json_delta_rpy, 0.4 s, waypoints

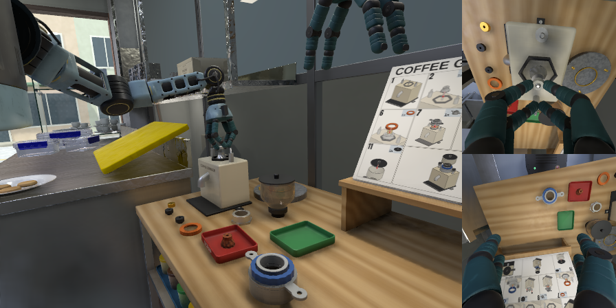R 564 -78 389, 0 0 -100, 0 100 0, 112, tips 19 -66 131, 19 66 131, -19 66 131, -19 -66 131. L 534 417 199, 4 -17 -98, 97 23 0, 12, tips 18 13 131, 19 -15 131, -19 -7 128, -19 6 129. Base. Camera 256 -387 324, 35 92 -18, 93 -36 -6

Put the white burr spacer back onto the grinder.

{"left": {"position": {"x": -0.5, "y": -0.2, "z": -9.5}, "grip": 0.00, "thumb": {"thumb_x": 0.1, "thumb_y": -7.2, "thumb_z": -2.8}, "index": {"index_x": 0.0, "index_y": 12.0, "index_z": -5.2}, "middle": {"middle_x": 0.0, "middle_y": 2.9, "middle_z": -1.6}, "ring": {"ring_x": 0.0, "ring_y": -2.8, "ring_z": -1.6}}, "base": {"forward": -0.1, "left": 0.0, "turn_left": 0.0}}
